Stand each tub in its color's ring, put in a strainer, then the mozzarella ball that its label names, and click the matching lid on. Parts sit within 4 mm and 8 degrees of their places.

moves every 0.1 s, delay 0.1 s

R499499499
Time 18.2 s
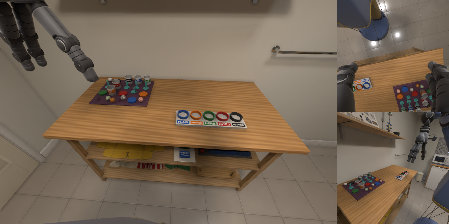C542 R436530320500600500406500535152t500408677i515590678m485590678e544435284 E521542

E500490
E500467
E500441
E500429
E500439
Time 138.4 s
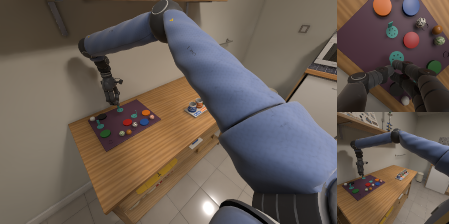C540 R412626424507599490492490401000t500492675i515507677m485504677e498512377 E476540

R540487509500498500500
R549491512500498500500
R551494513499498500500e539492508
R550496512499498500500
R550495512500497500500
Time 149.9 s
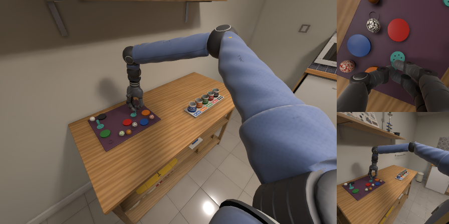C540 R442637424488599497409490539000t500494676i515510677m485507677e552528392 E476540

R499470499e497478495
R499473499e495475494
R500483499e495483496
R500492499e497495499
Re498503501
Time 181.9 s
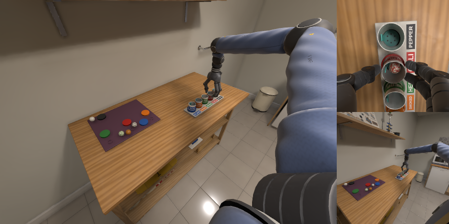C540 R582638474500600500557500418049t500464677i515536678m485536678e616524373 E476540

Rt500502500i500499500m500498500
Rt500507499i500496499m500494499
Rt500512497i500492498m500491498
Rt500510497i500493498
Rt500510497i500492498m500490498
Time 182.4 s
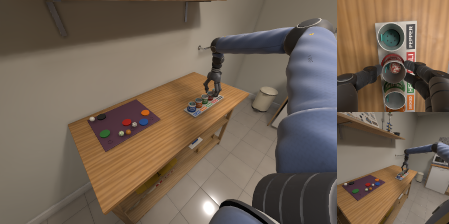C540 R582638474500600500557500418044t500467676i515533678m485534678e616524373 E476540

Rt500508498i500493499m500491498
Ri500494499
Rt500507498
Rm500492499
R499497498500499500500t500507499i500495499
R499497498500493500500m500493499
R499497498500487500500e496508505
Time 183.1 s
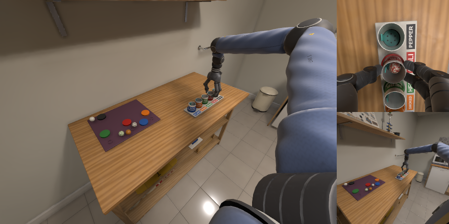C540 R582638474500600500559500419044t500466676i515532678m485534678e616524373 E476540

R499498499500484500500t500507498
R500499499500484500500i500496500m500494499
R500498499500489500500t500506499
R499497498m500495499
Rt500505499i500497499
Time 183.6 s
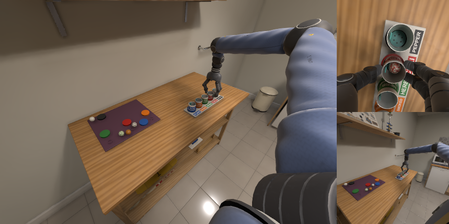C540 R582638474500600500576500435045t500466677i515532678m485534678e616524373 E476540

hold
Rt500504499i500498499m500497499
Rt500501500i500499500m500499500
Rt500499500i500501500m500501500
Rt500498500i500502500m500502500
Rt500497500i500504500m500503500
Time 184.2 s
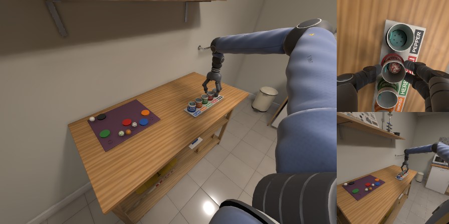C540 R582638474500600500576500435047t500465677i515533678m485535678e617524373 E476540

Rt500496500i500505500m500504500
Rt500493500i500507500m500506500
Rm500504500
Rt500497500
hold
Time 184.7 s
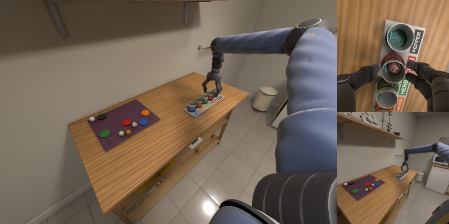C540 R582638474500600500576500435061t500457677i515541678m485541678e616524373 E476540

R500497499
R500494499
R499491498
R499485498
R499479498
R499479499
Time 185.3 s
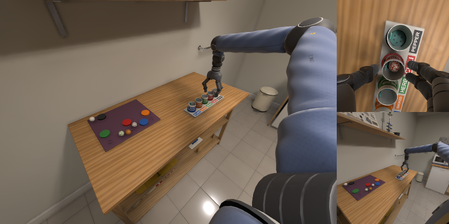C540 R582635474500600500576500435061t500457677i515541678m485541678e617523372 E476540

R499484498
R500491499
hold
hold
R499498498
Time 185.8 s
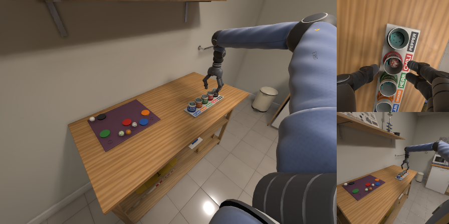C540 R582629474500600500576500435061t500457677i515541678m485541678e616521372 E476540

hold
hold
R500497498
R499497498
hold
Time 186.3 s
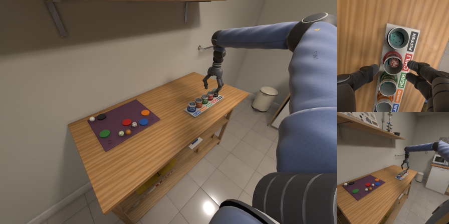C540 R582629474500600500576500435061t500457677i515541678m485541678e617520372 E476540

hold
hold
R499493499500504500500t500492500i500508500m500508500
R499488500500509499500t500484500i500516500m500517500
R498488501500518499500t500477500i500523500m500524500
R498492502499525499500t500476500i500525500m500526500
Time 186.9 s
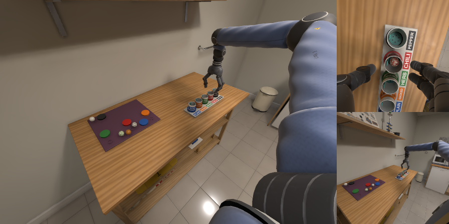C540 R581626474501600500570500428083t500446677i515552678m485552679e616520372 E476540

R498495503499532499500t500479500i500524500m500521500
R496495505499536499500t500488499m500515499e482507512
R497496504498538499500t500491499i500508499m500508499e481507512
R497495505498538499500t500494499
R497496505499538499500t500496500e482508511
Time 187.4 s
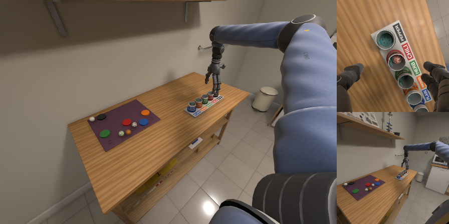C540 R580624477500600496507496400137t500419677i515580678m485579678e609523376 E476540

R497498505499538500500m500501500e482503509
R497497505499538500500e483505509
R497497505499538501500e486507509
R497498505499538501500e487506508
R498498505499538501500e489507507
